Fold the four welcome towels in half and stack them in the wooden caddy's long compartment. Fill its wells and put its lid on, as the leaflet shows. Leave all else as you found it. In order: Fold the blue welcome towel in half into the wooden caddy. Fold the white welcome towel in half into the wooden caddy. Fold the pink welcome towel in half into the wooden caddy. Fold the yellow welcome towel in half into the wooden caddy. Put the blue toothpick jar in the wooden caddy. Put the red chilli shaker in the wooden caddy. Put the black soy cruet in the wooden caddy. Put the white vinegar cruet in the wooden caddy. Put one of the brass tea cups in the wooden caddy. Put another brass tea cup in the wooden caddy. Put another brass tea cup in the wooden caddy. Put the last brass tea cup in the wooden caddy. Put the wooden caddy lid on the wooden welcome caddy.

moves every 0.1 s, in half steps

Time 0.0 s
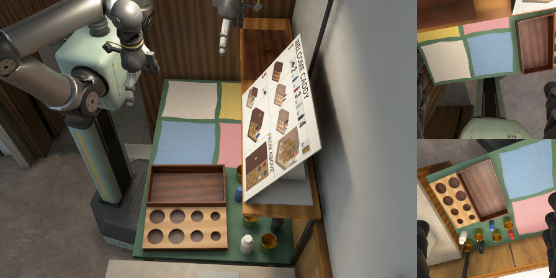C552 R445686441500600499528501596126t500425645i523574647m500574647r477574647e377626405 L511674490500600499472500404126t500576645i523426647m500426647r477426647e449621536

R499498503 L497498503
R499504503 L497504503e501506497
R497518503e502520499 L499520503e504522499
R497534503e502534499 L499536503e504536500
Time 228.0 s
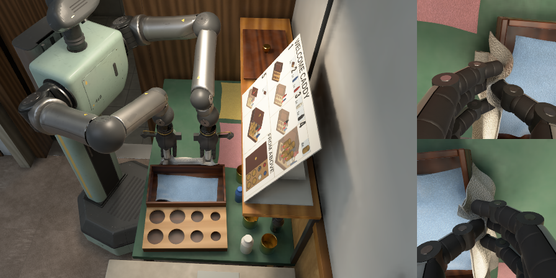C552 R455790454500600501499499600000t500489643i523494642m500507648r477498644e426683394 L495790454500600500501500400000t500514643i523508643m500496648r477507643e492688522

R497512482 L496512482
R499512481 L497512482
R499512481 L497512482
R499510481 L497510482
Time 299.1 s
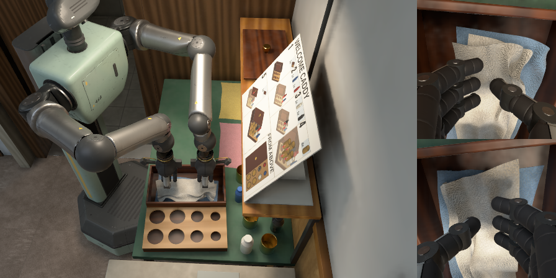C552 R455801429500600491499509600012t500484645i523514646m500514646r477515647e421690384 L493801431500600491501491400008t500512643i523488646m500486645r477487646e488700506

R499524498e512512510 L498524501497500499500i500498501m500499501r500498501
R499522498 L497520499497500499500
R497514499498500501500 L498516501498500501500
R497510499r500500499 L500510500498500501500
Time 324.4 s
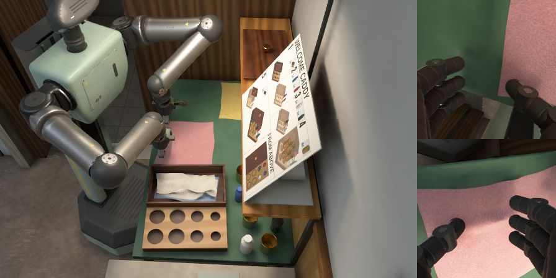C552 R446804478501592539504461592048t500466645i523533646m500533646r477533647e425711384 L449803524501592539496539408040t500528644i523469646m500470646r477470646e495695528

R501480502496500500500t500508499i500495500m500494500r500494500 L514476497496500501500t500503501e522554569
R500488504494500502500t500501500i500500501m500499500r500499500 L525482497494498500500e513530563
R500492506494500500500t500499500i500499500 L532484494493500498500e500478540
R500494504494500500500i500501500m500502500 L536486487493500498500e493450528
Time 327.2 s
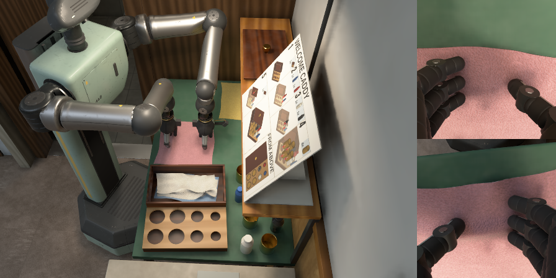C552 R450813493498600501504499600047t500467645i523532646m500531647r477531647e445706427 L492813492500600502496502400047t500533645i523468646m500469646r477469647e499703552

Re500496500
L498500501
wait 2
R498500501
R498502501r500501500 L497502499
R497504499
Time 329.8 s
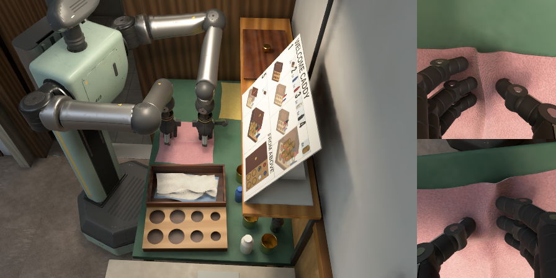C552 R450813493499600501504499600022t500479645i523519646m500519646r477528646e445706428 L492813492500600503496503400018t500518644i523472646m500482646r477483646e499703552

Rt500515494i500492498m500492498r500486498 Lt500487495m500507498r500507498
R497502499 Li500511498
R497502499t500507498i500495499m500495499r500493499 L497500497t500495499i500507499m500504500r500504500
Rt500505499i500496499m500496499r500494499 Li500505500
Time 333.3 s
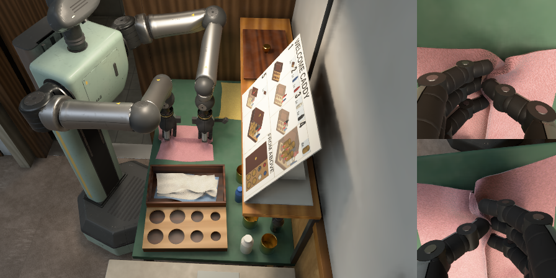C552 R450807493498600501504499600000t500494642i523501643m500511646r477506644e445702427 L491808492500600502496502400000t500505642i523497643m500489647r477498644e498700553

R498486501 L497486499r500503499
R497490499t500511494 L497490499
R497494499r500497499 L498494501t500488494i500501500
R497496499 Lm500513495r500504499
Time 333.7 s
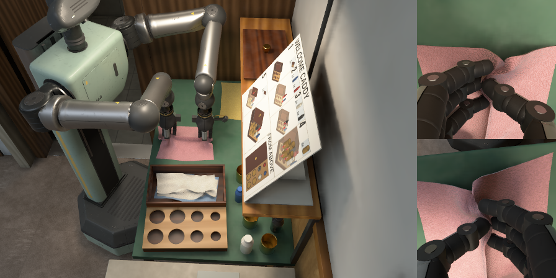C552 R450805493498600501504499600000t500495642i523501643m500511647r477506644e445701426 L491806492500600502496502400000t500504642i523498643m500489647r477498644e498699554

Rt500511495 Li500501500
hold
Ri500499500 L497498499
R496496500m500488496r500496499 L497496499i500501499
R496492501t500511494i500498499 L497492499
R498488501499500498500m500487495 L497486499
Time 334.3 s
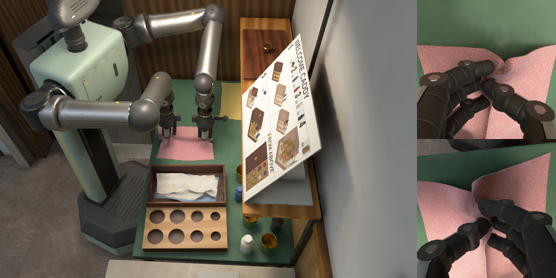C552 R450805493498600501504499600000t500495642i523501643m500512647r477506644e445701426 L491805492500600502496502400000t500504643i523499643m500489647r477499644e498699554

R498482501t500512494 L496480500
R498476501499498498500 L496474500497498499500m500514495
R497474499i500499500 L497472499
R499472498499498498500 L497470499
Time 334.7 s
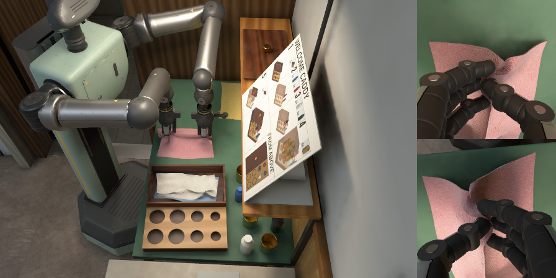C552 R451800493500600500503500600000t500495642i523500643m500512647r477505644e444698426 L491800492500600501496501400000t500504643i523499642m500489647r477499644e497696556

R499468498 L499466496500498500500
R499466496 L498466494i500500501
R498464494r500496499 L498466494
R497466493e491474488 L497466493
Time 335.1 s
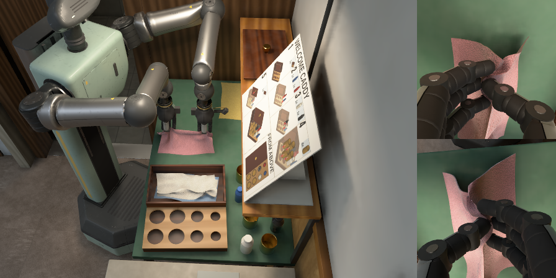C552 R451793492500600500503500600000t500495642i523500643m500512647r477505644e443693425 L491793491500600501497501400000t500504643i523499643m500489647r477499644e497693557

R499466492i500498500e489466489 L499466492
R498468490m500486495r500496498e486460490 L498468490t500488494e495474491
R498472488t500512494e486462490 L500470489e492470490
R498476488i500499499e488472490 L498476490e493474488
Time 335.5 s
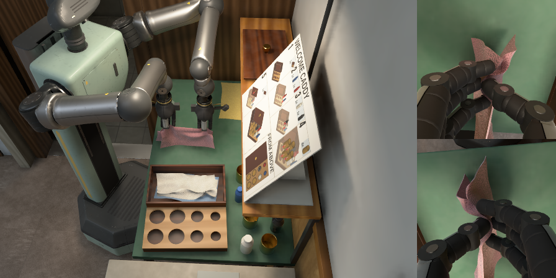C552 R451787490500600500503500600000t500495643i523499643m500512648r477504644e440685423 L491786489500600501497501400000t500504643i523499643m500489647r477499644e495687556

R500480487502498499500e491482486 L500482487t500487493i500501499r500503498e494478485
R500484483t500513493i500499499 L501486485e496482482
R502486478500498500500 L503486480500498500500
R503488473 L503486475r500503499
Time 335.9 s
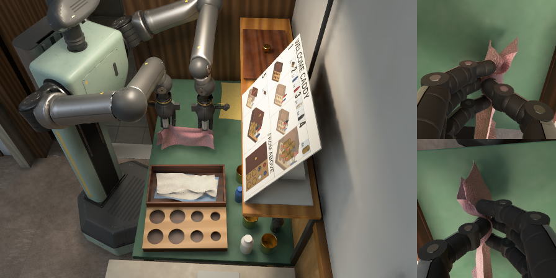C552 R452783487500600501502499600000t500495643i523499643m500512648r477504644e438682420 L492783486500600501498501400000t500504643i523500643m500488648r477500644e494683553

R501490470500498500500 L503488473500498500500
R503490467 L503490473500496500500
R503492467500498500500 L502492471
R503494467 L503494469
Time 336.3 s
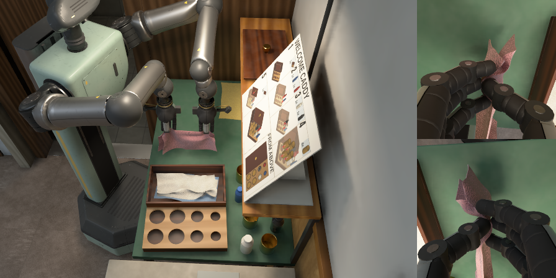C552 R453781480500600501500499600000t500495643i523499643m500512648r477504644e436681413 L493781480500600501500501400000t500504643i523500643m500488648r477500644e494682547

R501496470500498500500 L501496470
R499498470 L499498470500498500500
R499500470 L498500471
R498500471 L498502473
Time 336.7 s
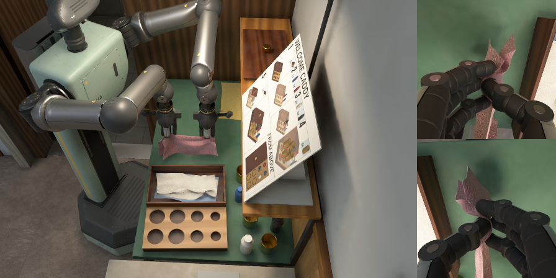C552 R454781473500600501499499600000t500495643i523499643m500512648r477504644e433680408 L494781474499600501501501400000t500504643i523500642m500488648r477500644e494683541

R497502469 L498502471
R498504471 L498504471
R495506476 L496504474
R497504480 L497504480
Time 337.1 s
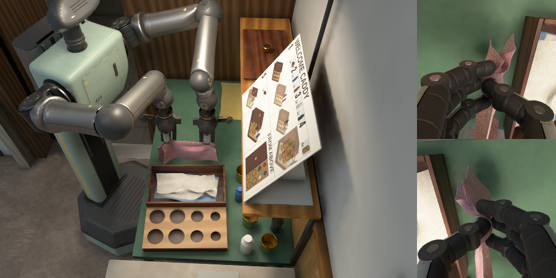C552 R454782467500600501499499600000t500495643i523499643m500512648r477504644e431681403 L494782467499600501501501400000t500504643i523500642m500488648r477500644e493684535

R497504486 L497502486
R497502493 L497502493
R497500497 L497500497
hold
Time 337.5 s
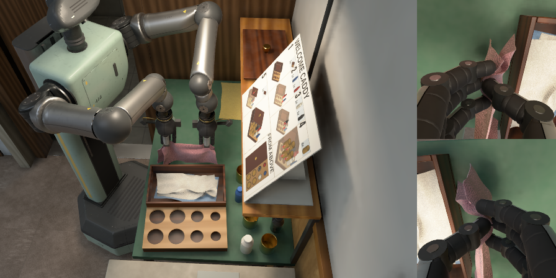C552 R454783465500600501499499600000t500495643i523499643m500512648r477504644e430682401 L494783465500600501501501400000t500504643i523500642m500488648r477500644e493684533

hold
hold
hold
hold
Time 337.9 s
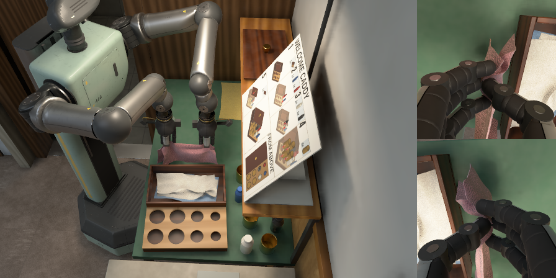C552 R454783465500600501499499600000t500495643i523499643m500512648r477504644e430682401 L494783465500600501501501400000t500504643i523500642m500488648r477500644e493684533

hold
hold
hold
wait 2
R499500498 L499500498
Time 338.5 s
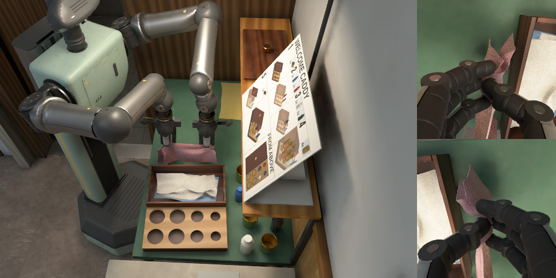C552 R454783465500600501499499600000t500495643i523499643m500512648r477504644e430682401 L494783465500600501501501400000t500504643i523500642m500488648r477500644e493684533

R500502494 L500504494
R498506490 L500506489
R499508485 L500508487
R500510483e494502489 L501510485499500498500
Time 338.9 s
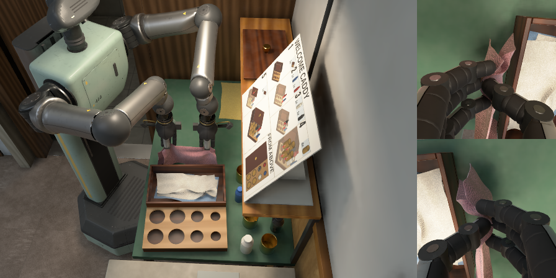C552 R454785462500600501499499600000t500496643i523499643m500512648r477504644e429683400 L494785463500600501501501400000t500504643i523500642m500488648r477500644e493685531

R499512481 L499512481
R499512481 L499510481
R499512481 L499510481
R499512479 L497512482
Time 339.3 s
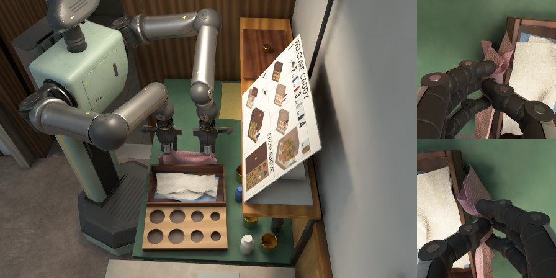C552 R455788458500600501499499600000t500496643i523499643m500512648r477504644e428684397 L495787458500600501501501400000t500504643i523500642m500488648r477500644e493687527

R499510479 L497512482
R497510482 L499510479
R497510482 L497510480
R497512480 L497512482
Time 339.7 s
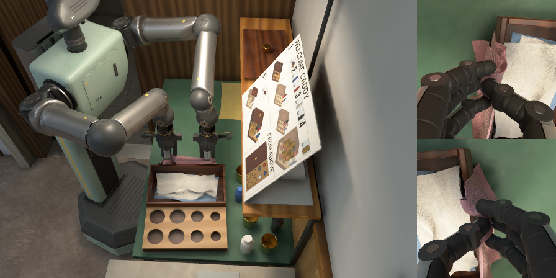C552 R455790454500600501499499600000t500496643i523499643m500512648r477504644e427685394 L495790454500600501501501400000t500504643i523500642m500488648r477500644e492689522

R499512479 L497512480
R499510479 L499510479
R499510479 L499510479
R497510480 L497510480
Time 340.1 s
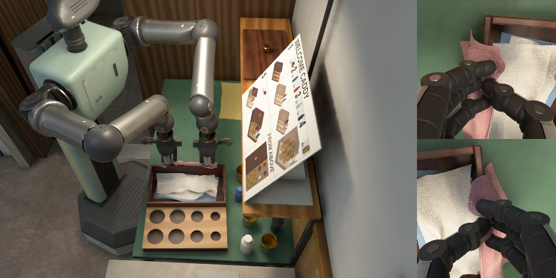C552 R455793449500600501499499600000t500496643i523499643m500512648r477504644e425687390 L495793449500600501501501400000t500504643i523500642m500488648r477500644e491691517

R497510480 L497510482
R499510479499500498500 L499510481
R499510481 L499510481
R497510482 L497510482
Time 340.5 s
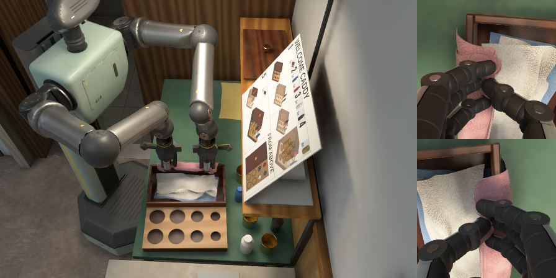C552 R455795444500600501499499600000t500496643i523499643m500512648r477504644e423689387 L495795445500600501501501400000t500504643i523500642m500488648r477500644e490694512

R497512480 L497512482
R499512481 L497512482
R500512483e495506493 L499512481
R497512482e492502490 L499512481
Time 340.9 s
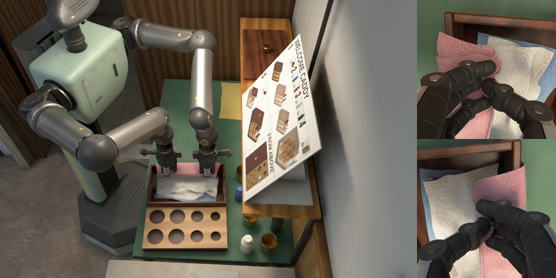C552 R455798440500600501499499600000t500496643i523499643m500512648r477504644e421690385 L495798440500600501501501400000t500504643i523500642m500488648r477501644e488696508

R497512482 L497512482
R499512481 L497512482
R499512481498500501500 L497510482
R499508481 L499508481498500501500
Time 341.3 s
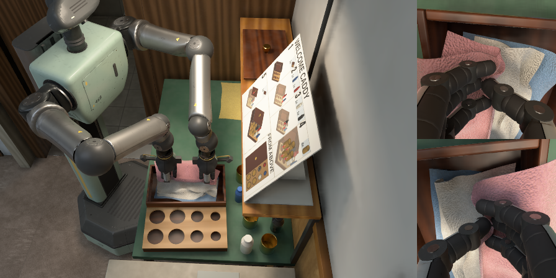C552 R455801435500600500499500600000t500496643i523499643m500512648r477504644e420691383 L495801436500600501501501400000t500504643i523500642m500488648r477501644e486699503

R499506481497500499500 L499508481496500500500
R499506479496500500500 L499506481496500500500
R497504480494500500500 L497504482494500500500
R499502479491500499500 L499504479492500501500
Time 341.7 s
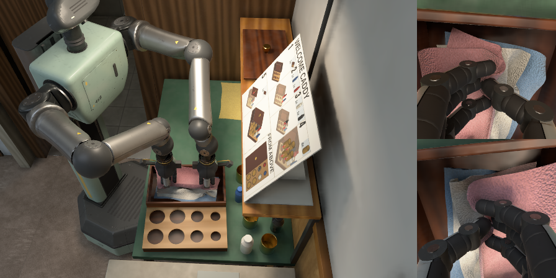C552 R455803430500600497499503600000t500496643i523498643m500512648r477504644e418692381 L495803431500600497500497400000t500504643i523500642m500488648r477501644e485701501

R499502479491500499500 L499502479491500499500
R499502479492500501500 L499500479493500498500
R499500479492500501500 L499500479494500500500
R499498481493500498500 L499498481492500501500
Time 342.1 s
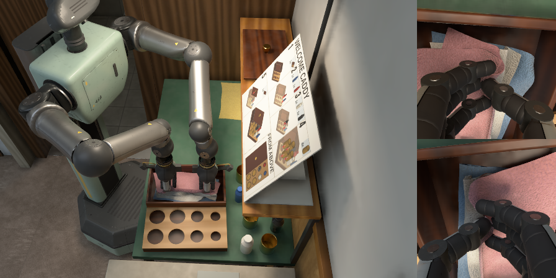C552 R455803425500600491499509600000t500496643i523498643m500512648r477504644e419691382 L495803426500600492500492400000t500504643i523500642m500488648r477501644e484702500

R499500485493500498500 L499498485494500500500
R498500490 L498498490496500500500
R500498494496500501500 L497498493496500500500
R499498496
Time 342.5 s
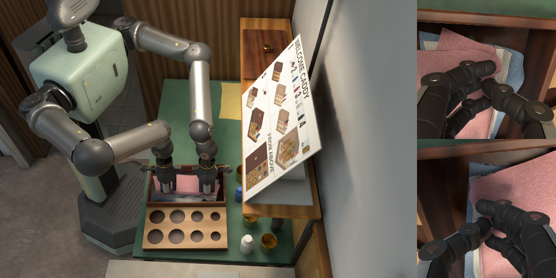C552 R455803423500599487499513599000t500496643i523498643m500512648r477503644e419691382 L495803423500599488500488401000t500504643i523500642m500488648r477501644e484703500

R498498501
hold
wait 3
R500500504 L502498506
hold
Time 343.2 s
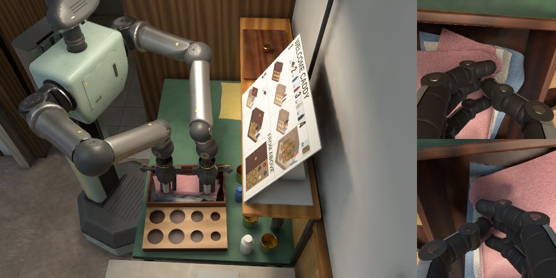C552 R455803423500599487499513599000t500496643i523498643m500512648r477503644e419691382 L495803423500599488500488401000t500504643i523500642m500488648r477501644e485703500

R500498504
hold
hold
L498498501
R499498503497502499500 L497498499497500499500
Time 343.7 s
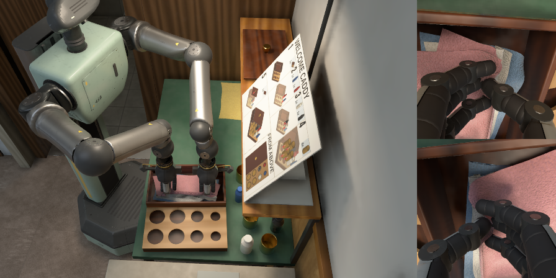C552 R455803423500599487499513599000t500496643i523498643m500512648r477503644e419691382 L495803423501599488500488401000t500504643i523500642m500488648r477501644e485703500

L499498496496500500500
R500498504496500500500 L499496496494498500500
R499498503494500500500 L500496494494498500500
R499498503494500500500 L499496492494500500500
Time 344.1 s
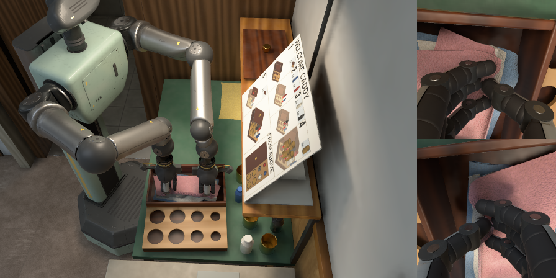C552 R455803423500599484500516599000t500496643i523498643m500512648r477503644e421691384 L495803421501599484501484401000t500504643i523500642m500488648r477501644e486703502

R501498504494500500500 L499496492494500500500
R501498504494500500500 L499496492494500500500
R500498504494500500500 L500496494494500500500
R499498503494500500500 L498496494494500500500
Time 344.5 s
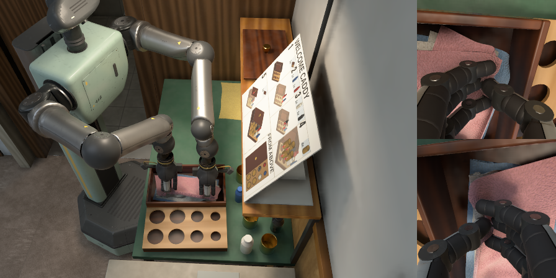C552 R456803423500598479500521598000t500496643i523498643m500512648r477503644e423690387 L495802419500598479501479402000t500504643i523500642m500488648r477501644e486704503

R499498503496500500500 L499496496
L499498498496500501500
L497498499
hold
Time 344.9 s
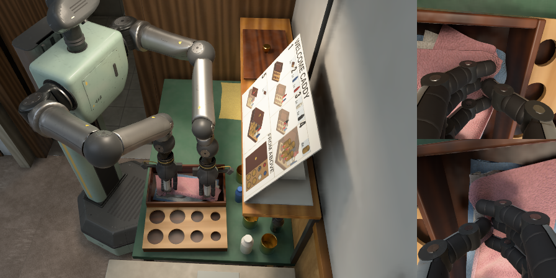C552 R456803423500598478500522598000t500496643i523498643m500512648r477503644e424690388 L495802418500597477501477403000t500504643i523500642m500488648r477501644e487704504

hold
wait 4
R498494505 L500494506502498499500
R496490508502500499500 L500492511
R497486510504500500500e496490500 L499486513504500499500
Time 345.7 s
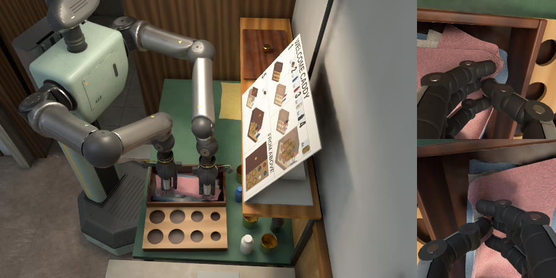C552 R456802424501598479500521598000t500496643i523498643m500512648r477503644e424690388 L495801420500598479501479402000t500504643i523500642m500488648r477500644e487704504

R496482512506500500500 L498482518506500500500
R497476514506500500500 L499478520508500499500
R497474514508500499500 L498478522508500499500
R497474514509500501500 L500476522511500500500
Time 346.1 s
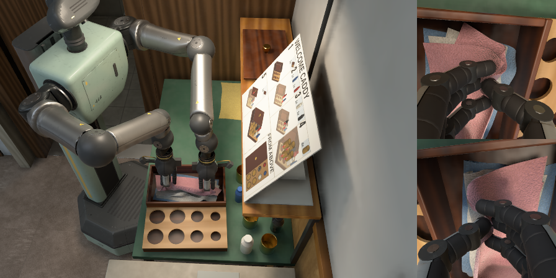C552 R455797427501599485500515599000t500496643i523498643m500512648r477503644e421687386 L495797424501599484501484401000t500504643i523500642m500488648r477501644e487700505

R496472512509500501500 L500474517511500500500
R497472510509500501500 L499474513508500499500
R498472507508500499500 L498474511508500499500
R498472505508500499500 L496472508509500501500
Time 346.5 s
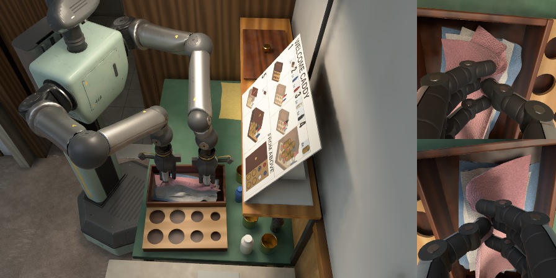C552 R455791429501600491500509600000t500496643i523498643m500512648r477503644e417685383 L495791426501600491501491400000t500504643i523500642m500488648r477501644e485696503

R496470501506500500500 L498472505507500502500
R498468501506500500500 L499468503506500500500e483480483
R498464501504500500500 L499466503506500498500e481476484
R498464501504500500500 L496464501504500499500
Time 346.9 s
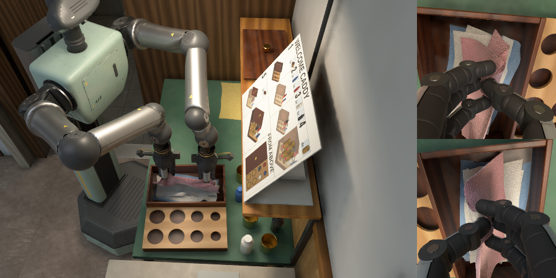C552 R455784429500600496500504600000t500496643i523498643m500512648r477503644e413682381 L494785427501600496501496400000t500504643i523500642m500488648r477501644e482691500

R497464499504500500500e481480494 L497466503504500500500
R497468499504500500500 L499470503504500500500
R499472498504500500500 L499474503504500500500
R499480496 L500478500504500500500
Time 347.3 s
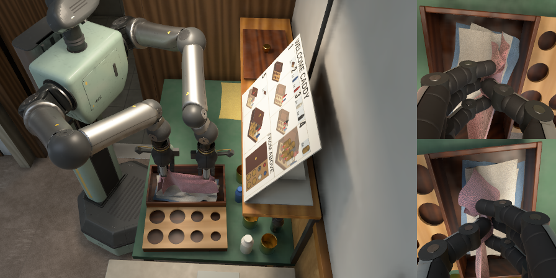C552 R455778428500600499500501600000t500496643i523498643m500512648r477503644e408678379 L494778427500600499501499400000t500504643i523500642m500488648r477501644e479687498

R498488494502500499500 L499484496
R498492488 L498490490502500499500
R497494482 L499492481502500499500
R498494477 L499494475
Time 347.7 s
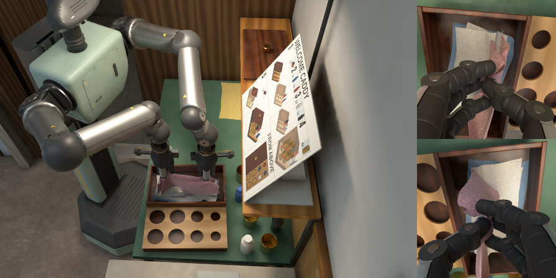C552 R455777424500600500500500600000t500496643i523498643m500512648r477503644e405678377 L494776423500600500501500400000t500504643i523500642m500488648r477501644e475687494

R498496477502500499500 L499496475
R498498484 L499498481
R499498492 L498498488
R499498498
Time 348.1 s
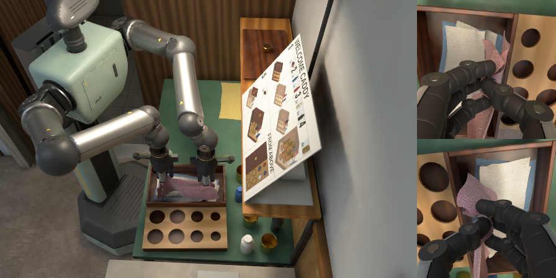C552 R455777421500600501500499600000t500496643i523498643m500512648r477503644e402678375 L494776418500600501501501400000t500504643i523500642m500488648r477501644e471688488

hold
R499498503
L499498503
hold
